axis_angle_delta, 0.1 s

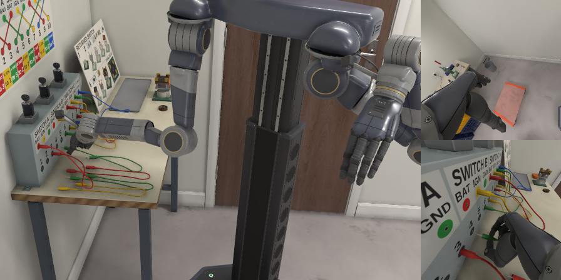R 236 -608 36, 27 -44 -85, -85 -52 0, 1, tips 17 34 107, 19 56 108, 6 45 63, -10 43 56, -22 42 51. L 265 368 406, 0 0 -100, -100 0 0, 96, tips 15 12 123, 21 -106 124, 4 -106 125, -13 -107 122, -28 -104 102. Base. Camera 1074 550 885, -72 -48 -50, -58 81 5

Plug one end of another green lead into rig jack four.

right position: 0.2 -0.3 0.0; rotation: 0.44 0.25 -0.86 5.8; gripper: 0.0; thumb: 0.0 0.5 -0.2; index: 0.1 -0.5 -0.2; middle: 0.0 0.0 0.0; ring: 0.0 0.0 0.0; little: 0.0 0.0 0.0
left position: 0.0 0.0 0.0; rotation: 0.71 -0.65 -0.26 0.1
base: 0.0 0.0 0.0
